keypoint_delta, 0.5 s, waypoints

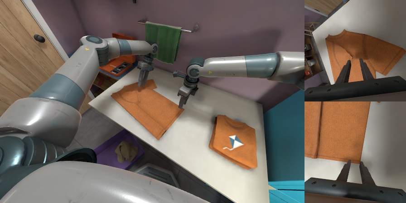R 189 504 393, 0 100 0, 67 0 75, 35. L -83 511 589, -29 90 -32, 60 43 67, 34. Base. Head 18 50. Camera 570, 0 77 64, 100 0 0

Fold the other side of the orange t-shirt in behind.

R501524500 L520485548554505560547539552 B500500500
